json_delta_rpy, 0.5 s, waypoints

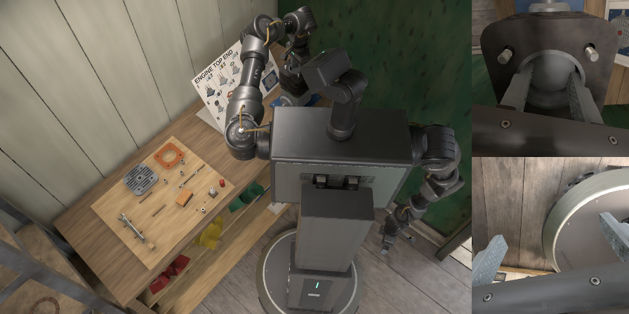R 107 -322 537, 0 0 -100, -97 26 0, 110. L 640 110 1068, 0 0 -100, 82 58 0, 41. Base. Camera -556 127 2332, 51 13 -85, 11 -99 -9

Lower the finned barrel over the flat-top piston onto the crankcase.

{"right": {"position": {"x": -0.9, "y": -0.1, "z": 0.2}, "rotation": {"roll": 0.0, "pitch": -0.1, "yaw": 0.0}}, "left": {"position": {"x": -2.8, "y": 0.7, "z": 5.7}, "rotation": {"roll": 0.1, "pitch": -0.1, "yaw": 0.0}, "grip": 0.64}}
